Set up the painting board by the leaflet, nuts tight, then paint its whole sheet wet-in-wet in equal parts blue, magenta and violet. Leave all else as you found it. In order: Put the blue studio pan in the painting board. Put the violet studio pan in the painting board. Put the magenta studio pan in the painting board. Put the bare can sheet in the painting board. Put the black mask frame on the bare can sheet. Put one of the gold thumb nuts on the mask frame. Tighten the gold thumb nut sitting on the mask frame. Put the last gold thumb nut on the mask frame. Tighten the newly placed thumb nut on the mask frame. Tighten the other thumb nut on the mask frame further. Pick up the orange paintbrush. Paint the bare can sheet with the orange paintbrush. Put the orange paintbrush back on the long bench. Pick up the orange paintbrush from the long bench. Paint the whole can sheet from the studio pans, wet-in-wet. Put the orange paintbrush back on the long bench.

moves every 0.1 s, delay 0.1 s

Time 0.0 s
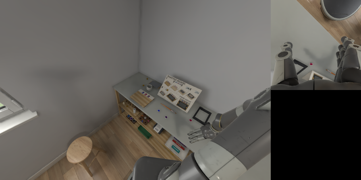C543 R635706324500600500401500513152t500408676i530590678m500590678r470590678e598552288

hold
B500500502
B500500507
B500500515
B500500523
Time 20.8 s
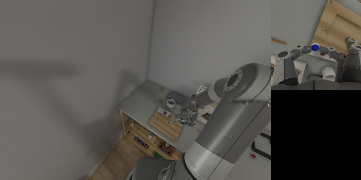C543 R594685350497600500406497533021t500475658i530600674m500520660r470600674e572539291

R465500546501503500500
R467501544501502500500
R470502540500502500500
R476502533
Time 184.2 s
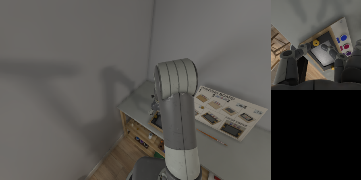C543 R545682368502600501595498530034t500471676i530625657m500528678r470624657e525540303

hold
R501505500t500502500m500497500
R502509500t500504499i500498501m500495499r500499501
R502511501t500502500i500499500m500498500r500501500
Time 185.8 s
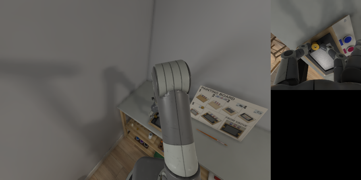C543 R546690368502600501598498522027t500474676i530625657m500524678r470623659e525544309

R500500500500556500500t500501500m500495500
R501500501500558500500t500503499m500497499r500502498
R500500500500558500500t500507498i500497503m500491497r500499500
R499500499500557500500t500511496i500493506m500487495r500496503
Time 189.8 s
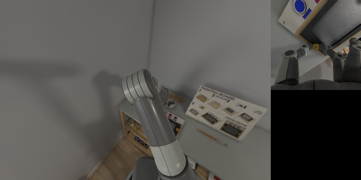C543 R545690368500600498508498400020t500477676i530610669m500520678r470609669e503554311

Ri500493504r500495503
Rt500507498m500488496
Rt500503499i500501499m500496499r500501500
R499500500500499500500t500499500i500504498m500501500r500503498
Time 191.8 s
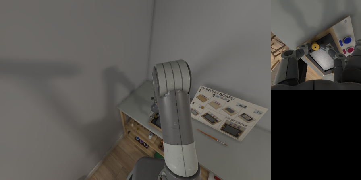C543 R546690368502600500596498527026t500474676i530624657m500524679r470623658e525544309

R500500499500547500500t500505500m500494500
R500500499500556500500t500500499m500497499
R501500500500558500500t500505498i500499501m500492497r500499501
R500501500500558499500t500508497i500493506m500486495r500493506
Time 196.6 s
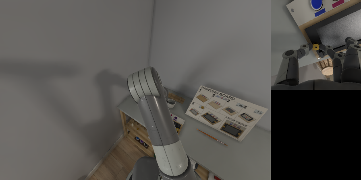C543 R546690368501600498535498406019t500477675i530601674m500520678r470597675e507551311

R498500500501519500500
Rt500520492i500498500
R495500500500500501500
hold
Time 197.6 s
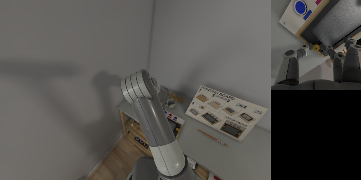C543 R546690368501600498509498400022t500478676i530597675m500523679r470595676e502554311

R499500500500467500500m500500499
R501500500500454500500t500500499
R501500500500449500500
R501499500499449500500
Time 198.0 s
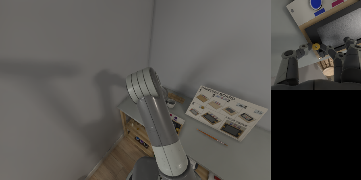C543 R545690368502600499559498419025t500476675i530597675m500524678r470595676e510549310

R500499500499450501500
R500500500500450501500
R501500500500450500500
R500499500500462500500
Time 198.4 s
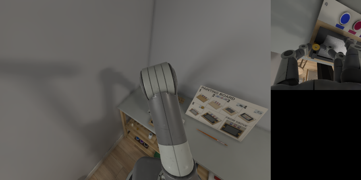C543 R545690368502600499597498474025t500475675i530597675m500524678r470595676e518546309

R500499500500483500500t500501500
hold
hold
Rt500498501i500527482m500497500r500530481
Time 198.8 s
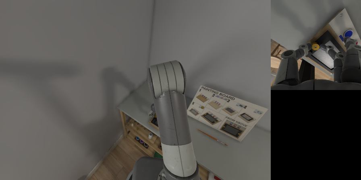C543 R546690368502600500600498509026t500475675i530597675m500524678r470595676e522545309

R500501500m500496500
Ri500522484
R500500500500504500500t500501500m500499500
R500500500500522500500t500508498i500499500m500488496r500500499
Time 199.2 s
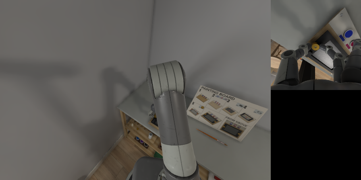C543 R546690368502600500600498509025t500473676i530622659m500522678r470623659e522545309

R500500500500541500500t500516494i500493506m500477490r500495504
R499500500500549500500t500521491i500492506m500469485r500493506
R499500499500547500500t500520492i500492506r500492506
R499500499500529500500t500520492i500492506m500469485r500492506
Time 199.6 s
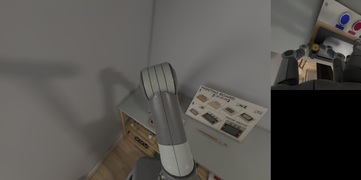C543 R546690368502600499591498458020t500476675i530618662m500519677r470620661e515547309

Ri500492505r500492506
Rt500518493i500492505r500492505
Ri500492505m500470486r500492505
Rt500513495i500495503m500477490r500495503
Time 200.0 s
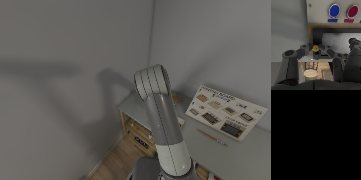C543 R546690369502600499577498436017t500479674i530609668m500518677r470610668e512549310

Rt500504498i500501499m500492497r500502499
Rt500499500i500505497m500501500r500506497
Rt500498500m500502500r500505497
R497500496500498501500
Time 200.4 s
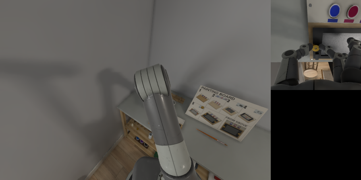C543 R546690369502600499577498436021t500477674i530608669m500521677r470611668e512549310

R498500498500488500500
R500500499500479500500
R500500500500475500500m500497499
R500499500500474500500
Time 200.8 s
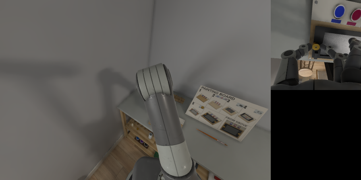C543 R546690368502600499589498454024t500475675i530609668m500523678r470611668e516547309

R500499500500475500500m500497499
R500499500500475500500m500497499
R500500500499475500500m500497499
R500500501500477500500m500497499
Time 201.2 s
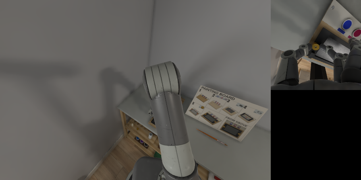C543 R545690368502600500599498487023t500475675i530609668m500522677r470611668e519545309

R500500501500486501500
hold
R500500500500500500500m500496499
Rt500502499
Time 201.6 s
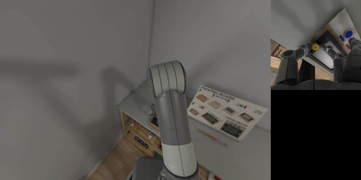C543 R545690368502600500600498509023t500475675i530609668m500522677r470611668e522545309

Rt500501500i500515489r500513490
Rt500506499i500509494m500489497r500507494
Rt500508498i500497502m500487496r500498501
Ri500492506r500492506
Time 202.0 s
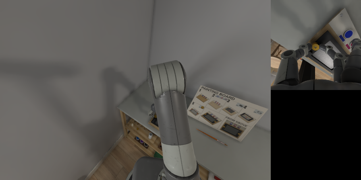C543 R545690368502600500600498509022t500475675i530619662m500521677r470619662e522545309

R500500500500504500500t500508498i500492506m500487496r500492506
R500500499500522500500i500492505r500492505
R500500499500541500500t500509498i500492505m500485495r500492505
R500500500500549500500t500510497i500492505m500484494r500492505
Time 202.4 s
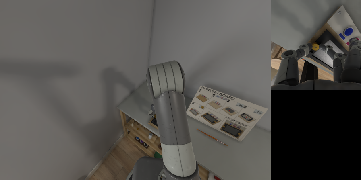C543 R545690368502600500599498485020t500477675i530608670m500520677r470608669e518546309

R500500500500547500500t500512496i500492505m500481493r500492505
R499501499500529500500t500515494m500477490r500493504
R498501498500510500500t500516494i500496502m500474489r500496502
Rt500517493m500471487
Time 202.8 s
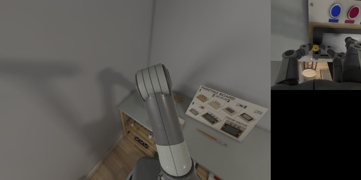C543 R546690369502600499577498437018t500478675i530600674m500520677r470600674e513548310

Rt500518493m500470486r500498500
Rt500513495m500477491r500499500
Rt500505498m500492497
Rt500499500m500501500r500502500
R497500497499499500500t500498500m500502500
R497500497499497500500t500498500
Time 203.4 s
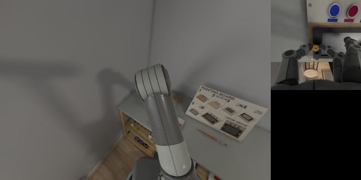C543 R546690369502600499577498436021t500477675i530598675m500521678r470599675e512549310

R498500498500488500500r500499500
R500500500500479500500
R501500500500475500500
R500500500500475500500m500497499
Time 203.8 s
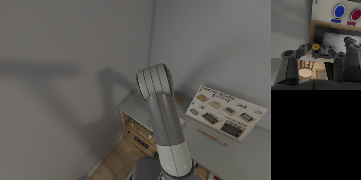C543 R545690368502600499586498450025t500475675i530598675m500523678r470598675e514548309

R500500500500475501500
R500499501500475501500
R500499500500475500500t500501500
R500499500500477500500m500498499
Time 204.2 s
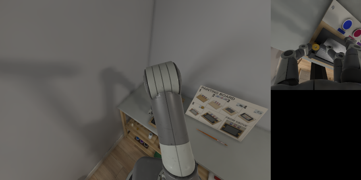C543 R545690368502600500600498491024t500475675i530598675m500522677r470598675e520545309

R500500500500486500500
Rt500502500
R500500500
R500500500500500500500t500502499
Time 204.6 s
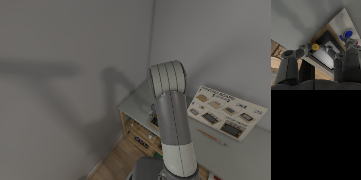C543 R546690368502600500600498509023t500475675i530598675m500522677r470598675e522545309

Rt500502500i500526482m500497500r500526482
Rt500507498i500521487m500490497r500520487
R500500500500501500500t500509498i500507496m500487496r500507496
R500501500i500492505r500492505
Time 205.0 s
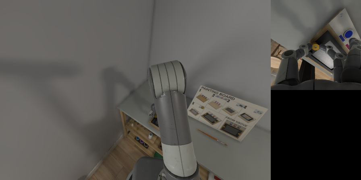C543 R546690368502600500600498509022t500476675i530616664m500521677r470615664e522545309

R500501500500504500500t500509497i500492506m500487495r500492505
R500500500500521500500i500492505r500492505
R500500500500540500500t500511496i500492505m500483494r500492505
R500500500500549500500t500512496i500495503m500482494r500492504
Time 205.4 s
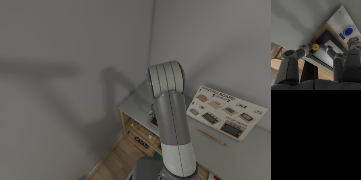C543 R545690368502600500599498486020t500477675i530607670m500520677r470607670e518546309

R500500499500548500500t500514495i500495502m500479492r500492504
R500500499500530500500t500516494i500497502m500476490r500493504
Rt500517493i500496502m500473488r500495503
Rt500518492i500496502m500470486
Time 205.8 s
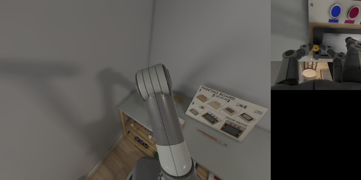C543 R546690369502600499577498436018t500479675i530601673m500520677r470598674e513548310

Ri500498501
Rt500514495m500478491
Rt500505499m500492498
Rt500499500i500501500m500501500r500501500
Rt500498500m500502500
R497501497499497500500
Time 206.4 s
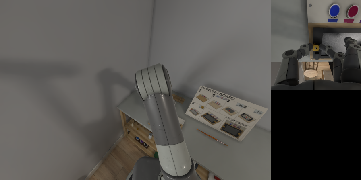C543 R546690369502600499577498436021t500477675i530600675m500522678r470596676e512548310

R498501498500488500500
R500500499500479500500
R500500500500475500500m500497499
R500500500500475500500
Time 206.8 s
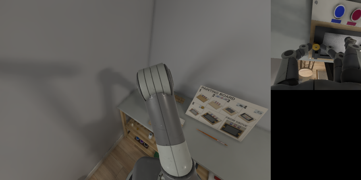C543 R545690368502600499586498450024t500476675i530600675m500523678r470596676e514547309

R500499500500475500500t500501499
R500499500500475500500
R501500500499475500500t500501499m500497499
R501500500500477500500
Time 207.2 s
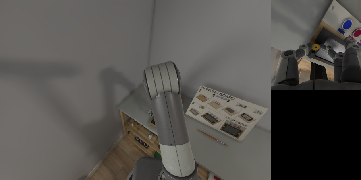C543 R545690368502600500599498486023t500476675i530600675m500522677r470596676e519546309

R500499501500486500500
R500499500t500502500
hold
R500500500500500501500
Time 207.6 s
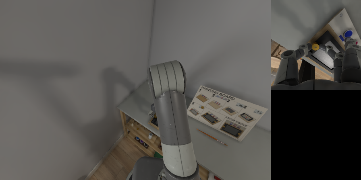C543 R545690369503600500600497509023t500475675i530600675m500522677r470596676e522545309

hold
R500500500500500500500t500503499
Rt500502500i500524482r500528481
Rt500506498i500519487m500490497r500522486
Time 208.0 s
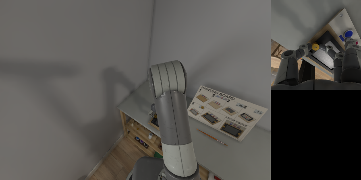C543 R545690368502600500600498509023t500475675i530600675m500522677r470596676e522545309

R501501500t500508498i500506496m500487496r500508495
R500501500500501500500i500492505r500492505
R500500499500504500500t500508498i500492506m500488496r500492505
R500501499500522500500i500492505r500492505
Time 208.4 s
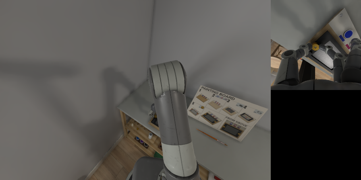C543 R545690369502600500600498507021t500476675i530610668m500520677r470610668e522545309

R500501499500541500500i500492505r500492505
R500500500500549500500t500509497m500486495r500492505
R500500500500547500500t500511496i500493503m500483494r500492504
R500500500500529500500t500514495i500495502m500479492
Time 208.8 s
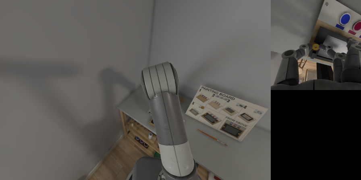C543 R546690368502600499591498458021t500476675i530603672m500520677r470602673e516547309

R498500498500510500500t500515494i500495502m500476490r500496502
Rt500517493i500496502m500473488r500497501
Rt500518492m500471486
R497500498500503500500t500518493r500498501
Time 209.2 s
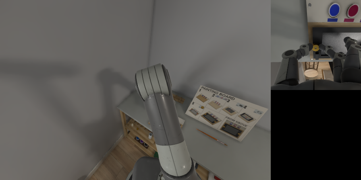C543 R546690369502600499576498435018t500478675i530597675m500519677r470597676e513548310

R497500497500521500500
R497500497499541500500i500499500
R496500497499550501500
R497500499500548500500
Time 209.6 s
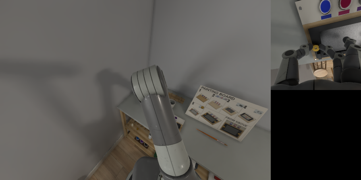C543 R546690368501600498544498410019t500478675i530595676m500520677r470595676e506552310

R498501500500530500500
hold
hold
Rt500513495m500478491
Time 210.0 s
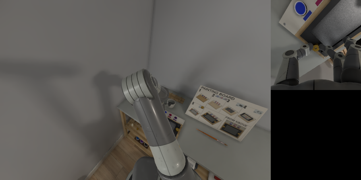C543 R546690368501600498509498400017t500479675i530594676m500520676r470595676e502554311

Rt500504499m500492498
Rt500499500m500501500
R495500500500495501500t500498500m500501500
R495501500500477500500
R498500500500458500500
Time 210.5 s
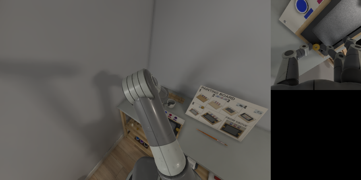C543 R546690368501600498517498401024t500476675i530594676m500523677r470595676e503554311

R500500500500450500500
R501499501500450500500m500497499
R500499500500450501500
R500499500500450501500m500497499
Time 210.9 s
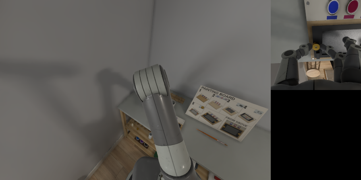C543 R545690368502600499579498439024t500476675i530594676m500523677r470595676e511549310

R501499500500450500500
R500500500500453500500t500502500m500497499
R500500500500471500500t500502499m500497499
hold
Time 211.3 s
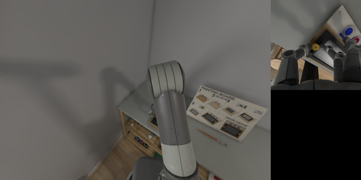C543 R545690369502600500600498506023t500476675i530594676m500522677r470595676e521545309

Rt500503499
hold
Rt500501500i500530481r500530481
Rt500506498i500524486m500490497r500524485
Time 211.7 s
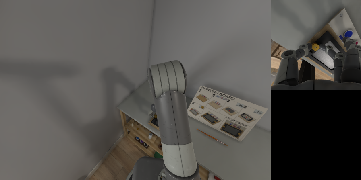C543 R545690369502600501600498509023t500476675i530595676m500522677r470595676e522545309

Rt500508497i500510495m500487496r500509494
Ri500492505m500488496r500493505
R500500500500504500500t500509498i500492505r500492505
R500500499500522500500i500492505r500492505
